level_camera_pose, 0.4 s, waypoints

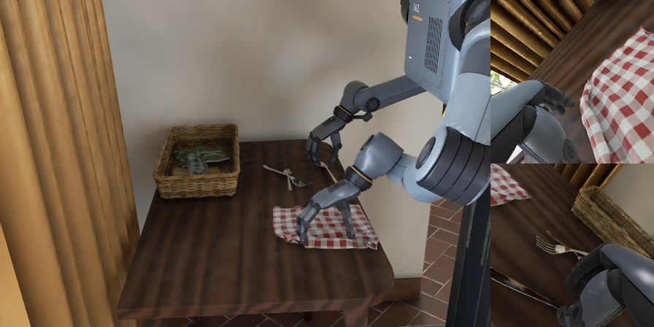R 217 604 1391, 0 100 -1, -99 0 -16, 26, tips 17 25 123, 25 68 125, 6 68 125, -14 68 121. L 162 605 976, -3 99 -13, 100 3 1, 94, tips 17 8 123, 29 -102 125, 6 -102 125, -18 -102 121. Base. Camera 648, -2 40 92, 100 4 0
R554651598500600499401500484026t500500500i500500500m500500500r500500500 L540651494497599487600503501094t500500500i500500500m500500500r500500500 B500500500

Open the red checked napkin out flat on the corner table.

R554651598500600500401499483030t500497501i501506501m500497498r500499500 Lr500501500
